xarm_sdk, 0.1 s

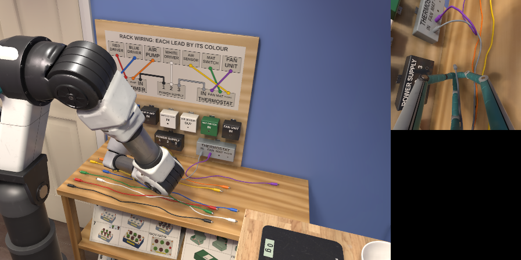R 606 -223 785, 59 -46 -66, -52 41 -75, 0, tips 0 -6 199, 4 2 200, -4 1 201. Base. Camera -521 -507 1629, 86 12 -50, 17 -99 4
arm.set_servo_cartesian([605.6, -222.9, 784.8, -131.6, 0.1, -128.5])
arm.set_gripper_position(0)
arm.move_thumb(0.0, -6.2, 198.8)
arm.move_index(4.2, 1.5, 200.0)
arm.move_middle(-3.5, 0.7, 201.0)
base.move(0.0, 0.0, 0.0)

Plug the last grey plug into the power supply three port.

arm.set_servo_cartesian([602.5, -223.6, 804.5, -131.5, 0.0, -128.5])
arm.set_gripper_position(114)
arm.move_thumb(0.0, 9.8, 192.8)
arm.move_index(-18.8, -10.5, 189.0)
arm.move_middle(21.5, -12.4, 188.0)
base.move(0.0, 0.1, 0.0)
